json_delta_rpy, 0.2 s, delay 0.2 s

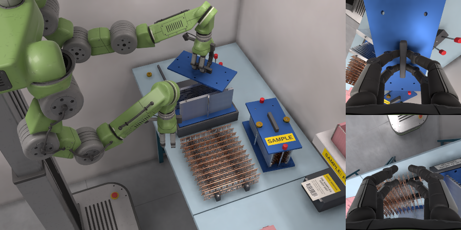R 396 -159 151, 0 -1 -100, 31 95 -1, 21, tips 18 -18 147, 18 18 146, -18 18 146, -18 -18 147. L 632 88 235, -1 0 -100, 79 61 -1, 7, tips 19 11 145, 18 -12 146, -18 -12 146, -18 11 146. Base. Camera 163 -972 1278, 20 62 -76, 94 -33 -3

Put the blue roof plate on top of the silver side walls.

{"right": {"grip": 0.17}, "left": {"position": {"x": -4.6, "y": -15.8, "z": 0.3}, "rotation": {"roll": 0.1, "pitch": 0.0, "yaw": 11.7}, "grip": 0.00}}
